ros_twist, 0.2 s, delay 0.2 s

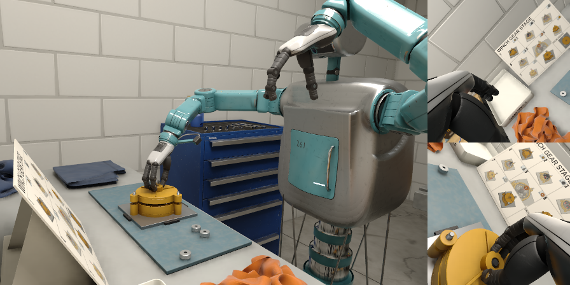R 572 -220 903, 3 -3 -100, 86 50 2, 27, tips 16 25 124, 22 66 125, 5 68 125. L 446 220 1212, 0 0 -100, -100 0 0, 96, tips 15 12 123, 21 -106 124, 4 -106 125. Base. Camera 903 709 1226, -49 -85 -18, -87 49 4

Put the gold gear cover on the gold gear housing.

right_twist: {linear: {x: -0.001, y: 0.000, z: -0.008}, angular: {x: 0.00, y: 0.00, z: 0.00}}
right_gripper: {position: 0.013}
right_thumb: {thumb_x: 0.000, thumb_y: 0.000, thumb_z: 0.000}
right_index: {index_x: 0.000, index_y: 0.000, index_z: 0.000}
right_middle: {middle_x: 0.000, middle_y: 0.000, middle_z: 0.000}
left_twist: {linear: {x: 0.000, y: 0.000, z: 0.000}, angular: {x: 0.00, y: 0.00, z: 0.00}}
left_gripper: {position: 0.096}
left_thumb: {thumb_x: 0.000, thumb_y: 0.000, thumb_z: 0.000}
left_index: {index_x: 0.000, index_y: 0.000, index_z: 0.000}
left_middle: {middle_x: 0.000, middle_y: 0.000, middle_z: 0.000}
cmd_vel: {linear: {x: 0.000, y: 0.000}, angular: {z: 0.00}}
